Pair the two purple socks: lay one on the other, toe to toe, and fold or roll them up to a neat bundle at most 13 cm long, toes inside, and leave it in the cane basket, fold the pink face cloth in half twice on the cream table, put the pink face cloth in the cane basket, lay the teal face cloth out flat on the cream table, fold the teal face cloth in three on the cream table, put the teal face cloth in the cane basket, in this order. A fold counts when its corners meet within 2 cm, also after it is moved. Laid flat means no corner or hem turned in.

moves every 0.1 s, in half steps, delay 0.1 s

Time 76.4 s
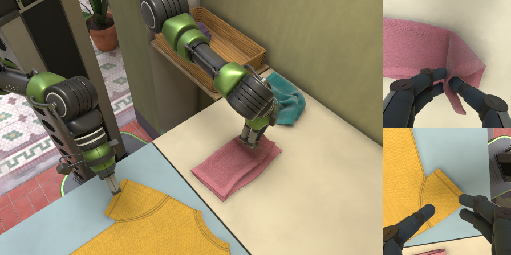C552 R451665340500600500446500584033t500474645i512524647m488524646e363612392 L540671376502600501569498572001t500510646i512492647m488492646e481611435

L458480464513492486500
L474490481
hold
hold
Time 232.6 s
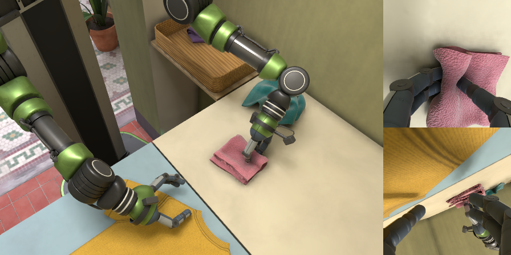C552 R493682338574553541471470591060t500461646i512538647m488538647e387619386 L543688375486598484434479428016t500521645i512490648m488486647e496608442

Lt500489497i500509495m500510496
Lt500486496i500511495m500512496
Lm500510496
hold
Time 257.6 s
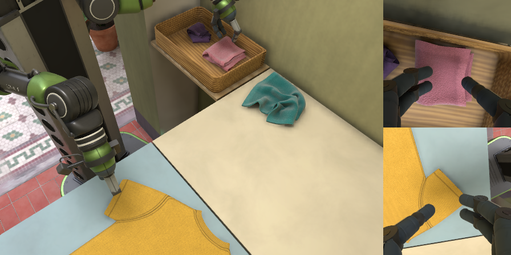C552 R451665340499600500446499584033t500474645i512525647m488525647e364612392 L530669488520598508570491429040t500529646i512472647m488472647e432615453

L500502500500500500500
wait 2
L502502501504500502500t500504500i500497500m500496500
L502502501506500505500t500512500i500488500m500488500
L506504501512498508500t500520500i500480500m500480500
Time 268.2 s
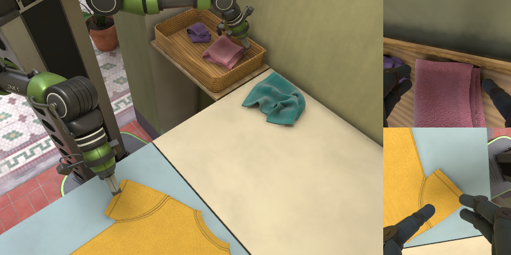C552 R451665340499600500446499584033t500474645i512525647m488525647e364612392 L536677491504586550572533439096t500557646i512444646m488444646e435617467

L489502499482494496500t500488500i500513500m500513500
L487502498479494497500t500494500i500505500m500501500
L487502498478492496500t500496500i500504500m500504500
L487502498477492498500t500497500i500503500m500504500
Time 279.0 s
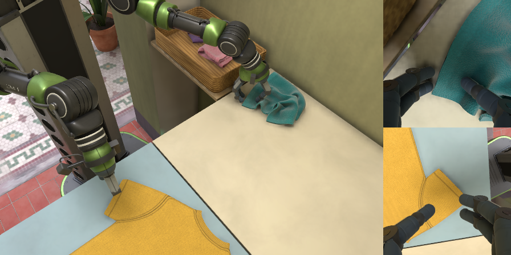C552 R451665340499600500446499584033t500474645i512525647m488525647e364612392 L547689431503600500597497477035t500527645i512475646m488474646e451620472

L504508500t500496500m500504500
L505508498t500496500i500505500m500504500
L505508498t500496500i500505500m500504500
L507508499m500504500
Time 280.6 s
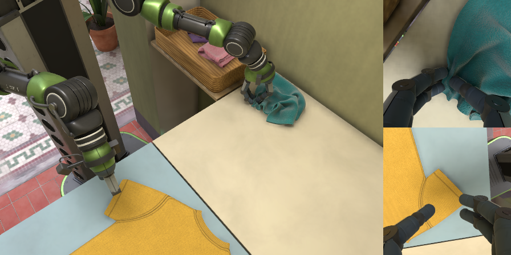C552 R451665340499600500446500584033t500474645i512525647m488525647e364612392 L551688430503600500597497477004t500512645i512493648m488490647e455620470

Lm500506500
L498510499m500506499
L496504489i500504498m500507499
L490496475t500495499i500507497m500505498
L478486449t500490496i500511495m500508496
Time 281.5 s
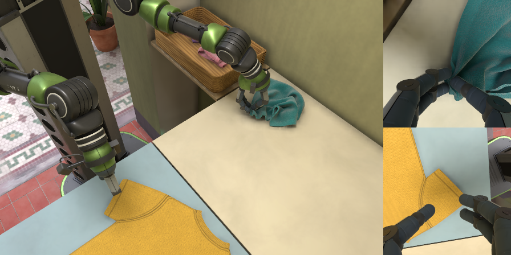C552 R451665340499600500446499584033t500474645i512525647m488525647e364612392 L543685416502600500597498477000t500513645i512497647m488497646e455620470

L426500400499504502500
L425502399498504504500
L423502398
L422502400500504504500
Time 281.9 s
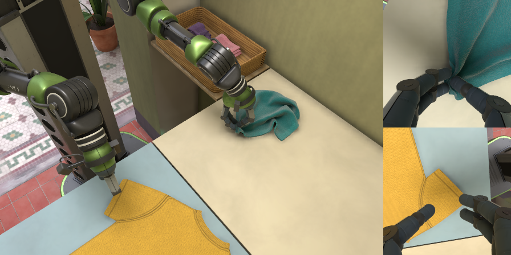C552 R451665340499600500446499584033t500474645i512525647m488525647e364612392 L530685398501600500597499475000t500513645i512497647m488497646e457620469

L420504403
R499502502 L415506410
L411508414
L410508420
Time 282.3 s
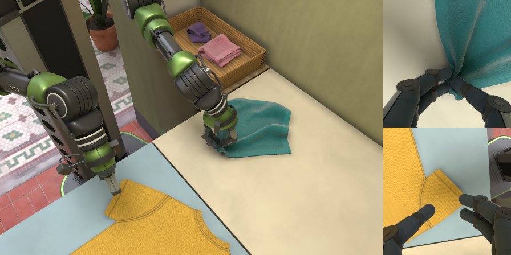C552 R451665340499600500446499584033t500474645i512525647m488525647e364612392 L516685381500600500596500473000t500513645i512497647m488497646e461620463

L412508428
L430506444
L450506460
L472504480
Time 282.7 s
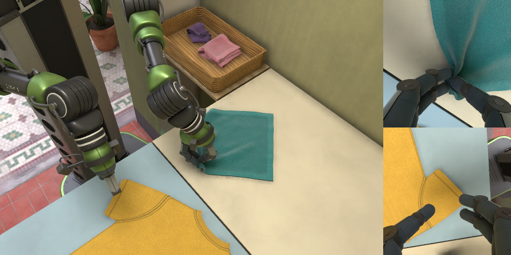C552 R451665340499600500446499584033t500474645i512525647m488525647e364612392 L502686369500600500596500473000t500513645i512497647m488497646e462619456

hold
L498502499
hold
hold
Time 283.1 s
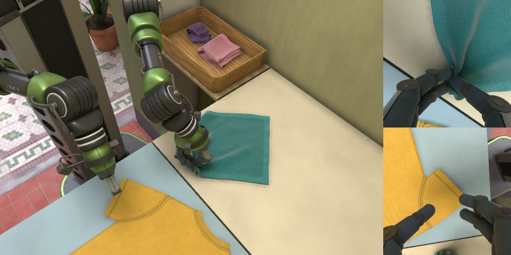C552 R451665340499600500446499584033t500474645i512525647m488525647e364612392 L499686367500600500596500473000t500513645i512497647m488497646e462619454

hold
R526504506502494501500 L499502502493500501500t500488495
R558506513506486501500t500499500i500501500m500501500 L496502503487500500500t500492496i500505496m500503497
R603508521508476502500 L496502505480498499500t500501499i500492499m500491500
R633510529513468502500 L494502504479498498500t500508500i500484499m500484500
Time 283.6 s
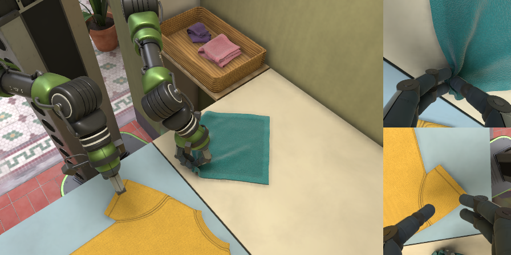C552 R455665341499600501444498582033t500474645i512525647m488525647e367613389 L499686367499600497596500473000t500513645i512497647m488497646e461619456

R653512532513464502500t500499500 L494502504477498498500t500510501i500483500m500483501
R659514535513464500500t500499500i500501500m500501500 L489502504477498498500t500509501i500486500
R660516536513464500500 L483500503477498498500t500504501i500493501m500494501
R659518535513464500500t500499500i500501500m500501500 L479492503479498498500t500501500i500498500m500499500
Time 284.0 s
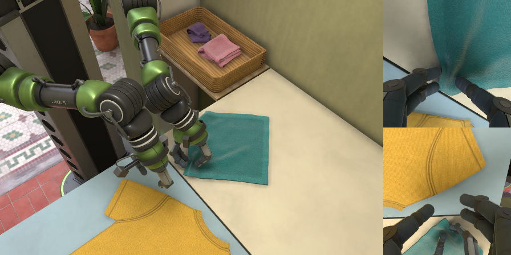C552 R480667346497600508428492569035t500473645i512526647m488526647e387619379 L498686367501599483597495475023t500521645i512481646m488481646e459620464

R659520535510466498500m500501500 L474474503484500501500
R657524534506466496500t500499500i500501500m500501500 L479456506488500501500i500499500m500499500
R657528534503468495500t500499500i500501500m500501500 L510448520496500503500t500501500i500499500m500499500
R657532534501468494500t500498500i500502500m500502500 L551450541503498504500t500502500i500498500m500498500
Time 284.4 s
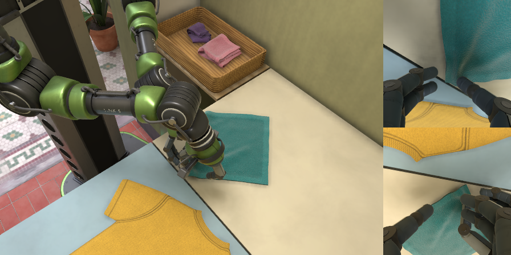C552 R509671353494599513415488551037t500472645i512527647m488527647e413619372 L494682367501596473597492476026t500522645i512479647m488479647e458620470

R656534536496468494500t500499500i500501500m500501500 L595464562511496505500m500498500
R652534534494470495500t500499500i500501500m500501500 L621480577515496505500t500503500i500497500m500497500
R627530531491476496500 L635494584520494505500i500498500
R596524522491482496500 L639500585520494505500t500503500i500497500m500497500
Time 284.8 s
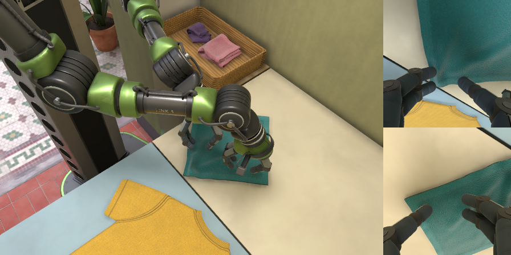C552 R536676359493599511406490534040t500471645i512528647m488528647e438611370 L508675377499597477597496478030t500524645i512477647m488477647e456620472

R554514513489488495500 L639504585521494503500
R522508504491494496500 L637510584521494503500t500503500i500497500m500497500
R504504502492498498500 L637514584521494503500
R498502499494500499500 L633518583519494502500t500503500i500497500m500497500
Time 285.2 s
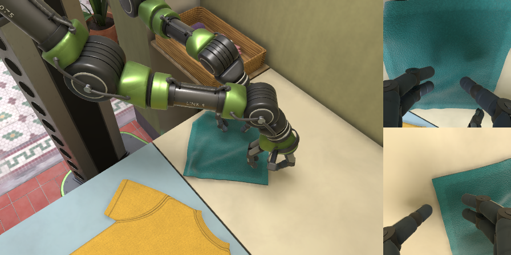C552 R549679362494600505404493526040t500471645i512528647m488528647e451604371 L533676392496599488598502481036t500527645i512474647m488474647e460620466

R497500501494498499500 L613518570517494502500i500498500
L586516553515496501500
L550510531
hold
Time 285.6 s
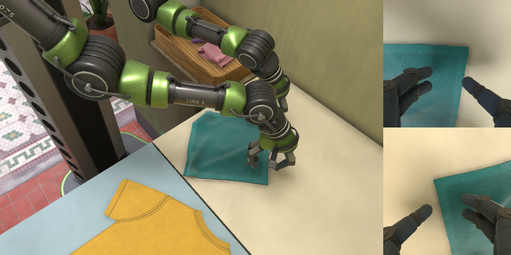C552 R550679362494600501403494525040t500471645i512528647m488528647e451605371 L553679405493600498599506484041t500530645i512472647m488472647e470619460

hold
hold
hold
hold
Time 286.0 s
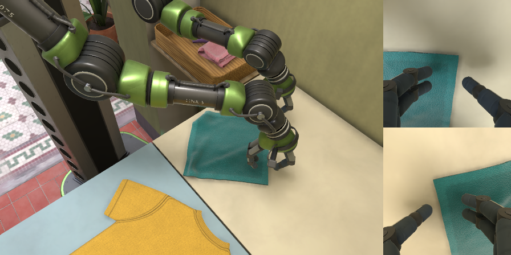C552 R549679362495600501403495525040t500471645i512528647m488528647e451605372 L556679407494600501599506485041t500530645i512471647m488471647e472619459

R500502500
hold
L498500499
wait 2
R496512498500498500500 L496514498
R496526498 L495528496
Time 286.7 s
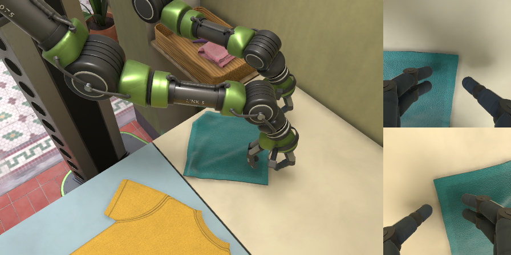C552 R550679362495600501403494525040t500471645i512528647m488528647e451604372 L556679407494600501599506485041t500530645i512471647m488471647e472619459

R495542497500496500500 L495544496
R495550496 L495550496
R495544496 L497544496
R496532498 L496530498
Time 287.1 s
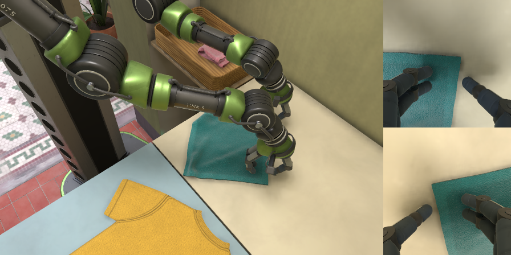C552 R549686361494600501403494523040t500471645i512528647m488528647e453603371 L556686406494600501599506485041t500530645i512471647m488471647e472619458

L497516501
L497508501
hold
R497506501502500501500
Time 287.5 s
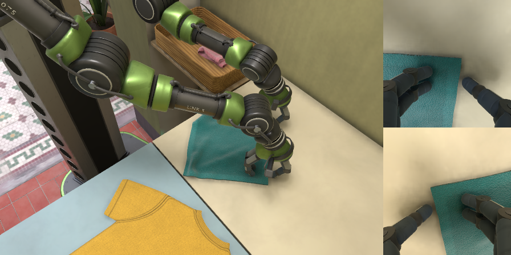C552 R549689361495600501403495523040t500471645i512528647m488528647e454602371 L556689406494600500599506485041t500530645i512471647m488471647e473618458

Rt500499500m500501500
hold
Rt500503501i500496500m500496500 Lt500497501i500504500m500505500
R495506502t500504500i500495500m500495500 L495506502t500496501i500505500
R492506503i500495500 L490506502t500496500i500505500m500505500
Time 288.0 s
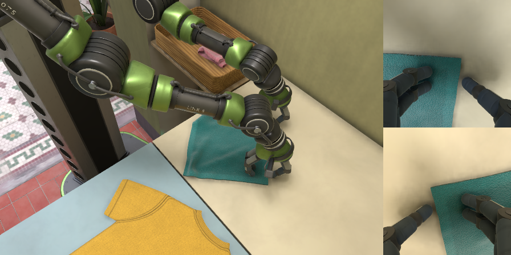C552 R549689361494600501403494523040t500471645i512528647m488528647e454602371 L556689406495600501599505485041t500529645i512471647m488471647e473618458

R488506503t500505500i500495500m500495500 L488508503t500494500i500505500m500505500
R488506503t500505500i500495500m500495500 L487508505t500494500i500505500m500505500
R488508503i500495500m500495500 L487506505i500505500m500505500
R488508503t500505500i500495500m500495500 L488508503t500495500i500505500m500505500
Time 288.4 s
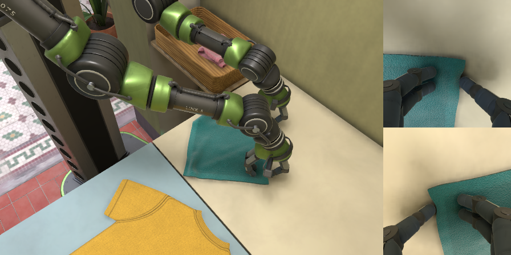C552 R548689361495600501403494523029t500476645i512522647m488522646e453603371 L555688406495600500599505485030t500525646i512477647m488478647e472619458

R488508503t500505500i500495500m500495500 L488508503t500494500i500505500m500505500
R488510503i500495500m500495500 L488508503i500505500m500505500
R488510503t500505500i500495500m500496500 L488508503t500494500i500505500m500505500
R488510503t500505500i500495500m500496500 L488508503t500494500i500504500m500505500
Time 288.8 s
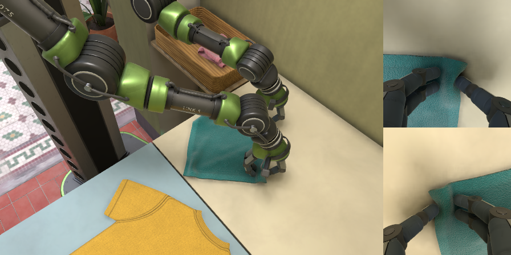C552 R547689362495600501403495523019t500480645i512517646m488517646e451604371 L554688406495600500599505485019t500519646i512483646m488483647e471619459

R486510502i500496500m500496500 L488508503t500494500i500504500m500505500
R488508503t500505500i500496500m500496500 L488508503t500495500i500504500m500505500
R488510501t500505500i500496500 L489508504t500494499i500504500m500505500
R490510502i500496501m500497501 Lt500494499i500504500m500505500
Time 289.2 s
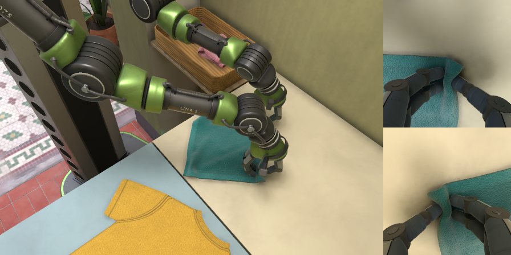C552 R546689362495600501403495523011t500484645i512512646m488512646e450605371 L552688406495600500599505485010t500515646i512488646m488488647e470619460

Rt500506500m500496501 L492510503t500498499i500504500m500506500
Rt500504499i500495500 L492510503502498501500i500505500
Rt500502499i500494500m500494500 Li500505500m500502499
R493512501i500496499m500493499 Li500505500
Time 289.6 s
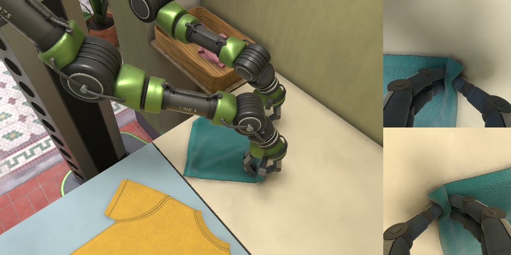C552 R545688362495600501403495523008t500485647i512510647m488510647e449606371 L552688406495600500599505485008t500516646i512490647m488491647e469619460

Ri500499499 Lt500498499i500506499
Rt500506498i500496499m500497499 Lt500495498i500503499m500503499
Rt500511496i500492497m500495497 Lt500490496i500506497m500507497
Rt500516494i500489496m500491496 Lt500486494i500509495m500510496
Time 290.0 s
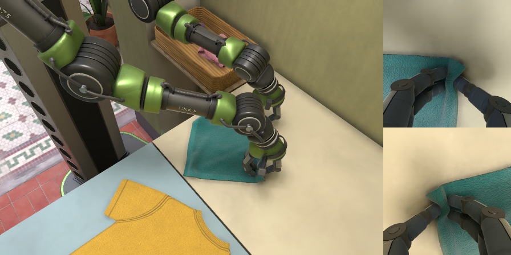C552 R545688362495600501403495523007t500484646i512509647m488507647e449606371 L551688406495600501599505486008t500517646i512492647m488491647e469619460

Rt500516493i500488495m500490495 Lt500485494i500511496m500511496
Rm500491496 L499508502
hold
R498506499 L502504501
R499494497 L503492499500502500500i500509496
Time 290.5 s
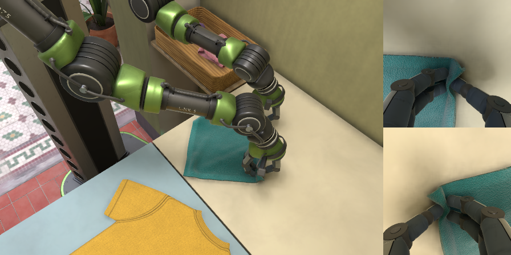C552 R545689362494600501403494523002t500487645i512508646m488505646e449606371 L551689406494600501599506486002t500512644i512493646m488494646e469619460

R501474494498502499500 L509472495
R504438491497504496500 L516438490499506497500
R507406486498506495500 L521406484498508495500
R508384484498508495500 L525384481498510495500
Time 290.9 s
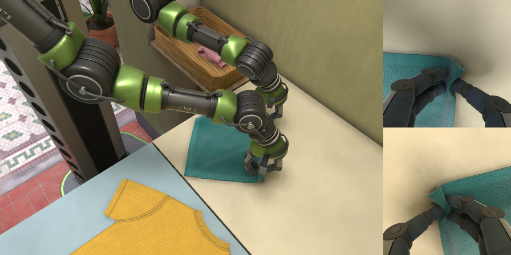C552 R546684361495600501403495524003t500487645i512509647m488506646e447607371 L553684405494600501599506484001t500512644i512494646m488494646e470619459

R509374482498508495500 L528374480498510495500
R511370481497508496500 L531372477497510496500
R515372478497506496500t500512495 L535372475497510496500
R522378473497508496500 L540378468499510497500
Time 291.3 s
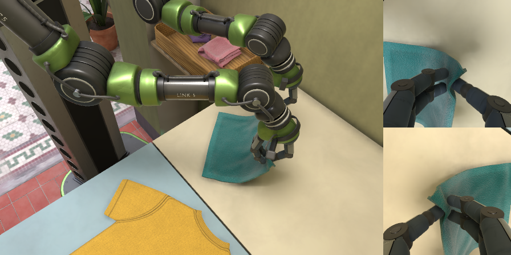C552 R547663358498600500404499528001t500489644i512508647m488507646e445608371 L558662402498600500598502478001t500512644i512494646m488494646e474618457

R527386467499510497500 L548384461499512497500
R538396458501512498500 L559394451499512497500
R547404449500512500500 L570404443501512498500
R552412443500514500500 L574412438500514500500
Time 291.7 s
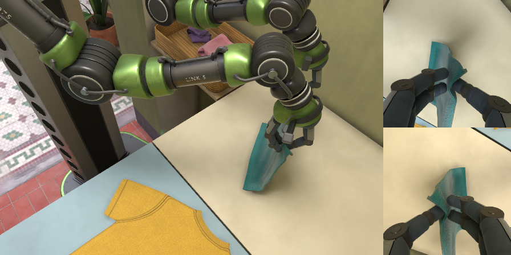C552 R553642353500600499406501534001t500489644i512508647m488507646e452604369 L567641395499600499596500471001t500512644i512494646m488494646e484614449

R550420447500514500500 L572420439500514500500
R534444458500512500500 L552442452498512499500
R510474474500510500500 L524474469498508499500
R479518497 L487518494499506497500
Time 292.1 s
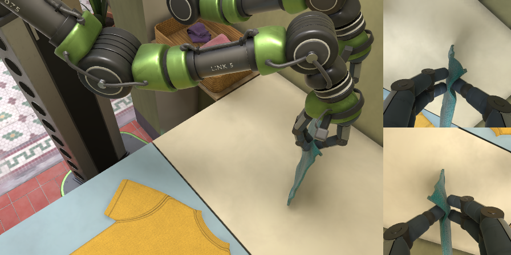C552 R562628343500600500409500541001t500490644i512508647m488507647e463595365 L580627384499600499593500464001t500512644i512494646m488494646e499605438

R455552514498502499500 L460552514
R439574526497500496500 L440574527499502497500
R431580531498498495500 L434580530498500495500
R429582532497498492500 L431582533497500492500
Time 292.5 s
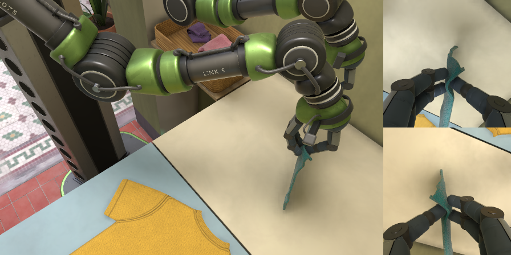C552 R556634344501600499410501543001t500490644i512508647m488507647e457600366 L575633385500600499592499461001t500512644i512494646m488494646e494609441

R429582532497500492500 L429582532495502491500
R429582532495500491500 L428582534495502491500
R429582532495500491500 L428582534495502491500
R428582534495500491500 L428582534497500492500
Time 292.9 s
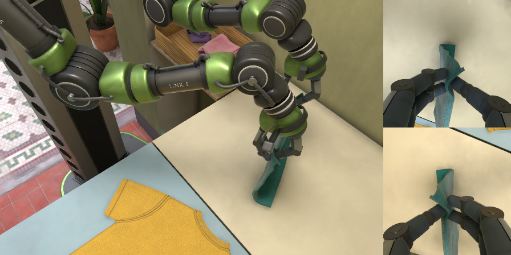C552 R544648350506600497410506543001t500490644i512508647m488507647e441610370 L563648390505600497592494461001t500512644i512494646m488494646e479616451

R428582534497500492500 L428582534497502492500
R429582532497500492500 L428582534495502491500
R429582532495500491500 L428582534495502491500
R429582532495500491500 L428580534495500491500
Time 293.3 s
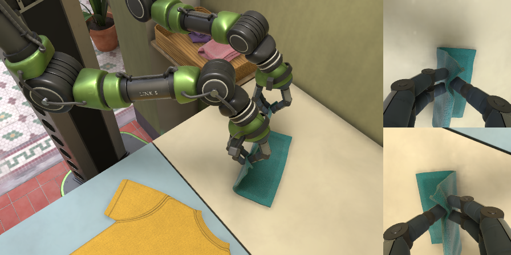C552 R532662356511599495410512542001t500490644i512508647m488507647e424617373 L551662396510599495591488460001t500512644i512494646m488494646e465620463

R428580534495498491500 L431580533497500492500
R431578533 L433578532499502493500
R435574528 L437576529
R446566525501500503500 L446566525501502503500
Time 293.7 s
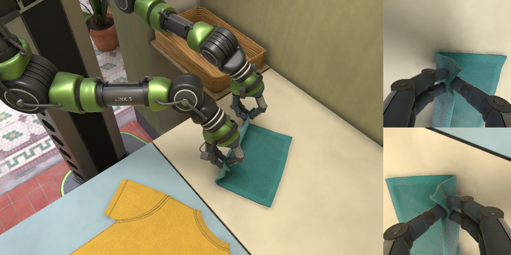C552 R520676361516598492411517541001t500490644i512508647m488507647e409620375 L539676402515599493590483460001t500512644i512494646m488494646e453620473

R457554519505500509500 L456554521505500509500
R472540513505500512500 L471540515505500512500
R483526507505500512500 L483526507504500511500
R492514503
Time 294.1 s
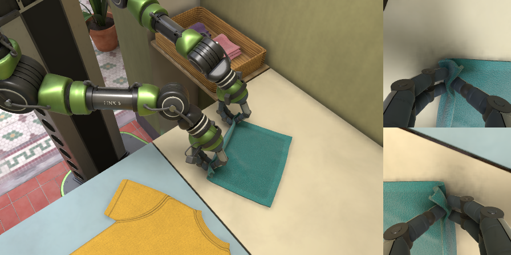C552 R511686365512599494410513542001t500490644i512508647m488507647e404620375 L530686406512599494590487459001t500512644i512494646m488494646e449619478

L496506503
hold
R497502501
hold
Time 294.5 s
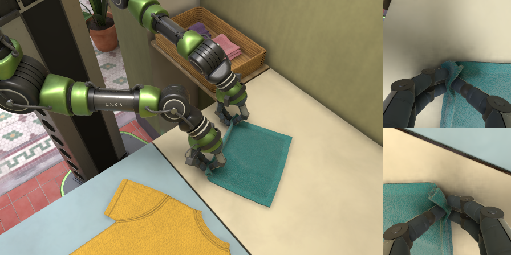C552 R510688365509599495410510542001t500490644i512508647m488507647e404620375 L529688406509599495591490459001t500512644i512494646m488494646e450619477

Rt500510496
Rt500505498i500495497m500496497 Lt500494498i500503498m500503498
R497502501t500496500i500505499m500506499 L497502501t500503500i500493500m500493500
R495502502t500489502i500511500m500512500 L496502503t500509501i500487501m500486501
R492502503t500488502i500512499m500513500 L494502504t500510502i500486501m500486501
R492502503t500489502i500510500m500511501 L492500503t500508501m500489500
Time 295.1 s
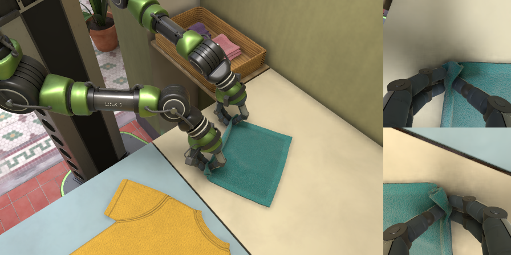C552 R510688366509599495410510542008t500487644i512512646m488511646e404620375 L529688406509599495591490459009t500515644i512489646m488489646e449619477

R491502505t500492501i500505500m500505500 L489500504t500503500i500495500m500495500
R488500507t500494501i500501500m500501500 L486500506502500501500t500501500i500499500m500499500
R482500509 L482502509
R472498513501500503500t500499500 L472500513501500503500
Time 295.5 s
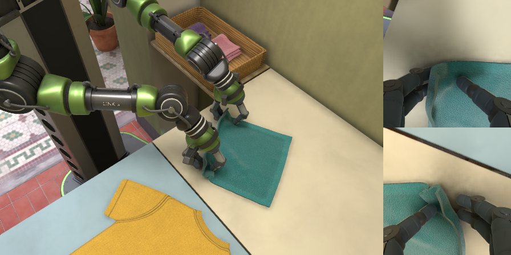C552 R509688366509599495410510542028t500476646i512521646m488521646e402620375 L528687407509599495591490459026t500522645i512479647m488479646e449619479

R463498516t500508498i500496499m500496499 L463498516501500503500
R459492520503500504500t500514496i500492498m500492498 L460492518503500504500
R460488518503500504500t500515495i500491497m500491497 L460486518503500504500t500503500i500497500m500497500
R472470511504500506500t500506498i500496499m500496499 L472470511504502506500
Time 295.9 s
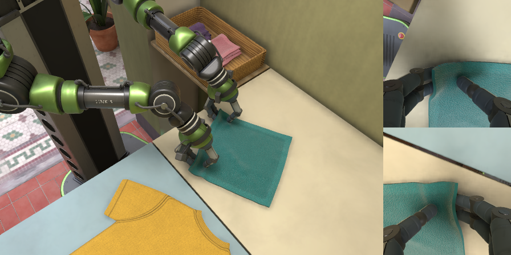C552 R503687369508600496410509542021t500480644i512518646m488518646e397620375 L522687409507600496591492459026t500522646i512479647m488479647e446618482

R486458502505500509500t500495501i500505501m500505501 L485458504505502509500t500504500i500496500m500496500
R502460492t500483504i500515503m500515503 L501462494t500506500i500494500m500494500
R510474485502500505500t500484503 L512474490504500506500
R509488486i500510501m500510501 L511488492m500496500
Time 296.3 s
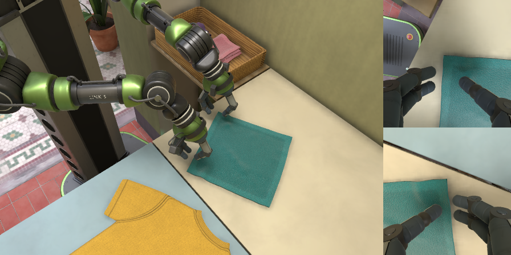C552 R500681370504600498409504542019t500482644i512518646m488518646e395620375 L519681411504600498591496458034t500526646i512475647m488476647e445618484

R505496494
hold
hold
hold
